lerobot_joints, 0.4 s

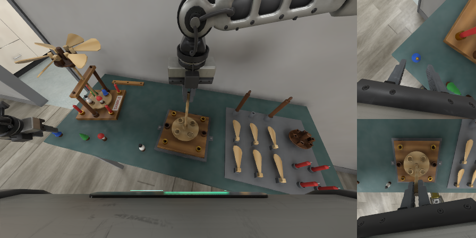R joints 109 20 -105 107 -74 77 -98, 375 -30 1053, -1 0 -100, 0 -100 0, 9. L joints 91 97 -122 94 -102 40 -156, 343 572 869, 32 12 -94, 34 -94 0, 48. Torso joints 475. Base. Head 0 57. Camera 110 0 1334, 55 0 -84, 0 -100 0
{"right_j1.pos": 109.5, "right_j2.pos": 20.5, "right_j3.pos": -104.9, "right_j4.pos": 107.1, "right_j5.pos": -74.0, "right_j6.pos": 77.4, "right_j7.pos": -97.7, "right_grip.pos": 8, "left_j1.pos": 90.5, "left_j2.pos": 96.6, "left_j3.pos": -122.3, "left_j4.pos": 94.0, "left_j5.pos": -102.1, "left_j6.pos": 39.7, "left_j7.pos": -155.6, "left_grip.pos": 43, "t1.pos": 474.5, "forward.pos": 0.0, "left.pos": 0.0, "turn_left.pos": 0.0, "pan.pos": 0.1, "tilt.pos": 56.9}

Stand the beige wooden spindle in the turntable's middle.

{"right_j1.pos": 109.3, "right_j2.pos": 20.6, "right_j3.pos": -105.1, "right_j4.pos": 107.2, "right_j5.pos": -74.2, "right_j6.pos": 77.2, "right_j7.pos": -97.7, "right_grip.pos": 0, "left_j1.pos": 86.3, "left_j2.pos": 89.6, "left_j3.pos": -126.2, "left_j4.pos": 87.2, "left_j5.pos": -98.5, "left_j6.pos": 31.5, "left_j7.pos": -155.0, "left_grip.pos": 43, "t1.pos": 474.3, "forward.pos": -0.2, "left.pos": 0.0, "turn_left.pos": 0.0, "pan.pos": 0.1, "tilt.pos": 56.9}
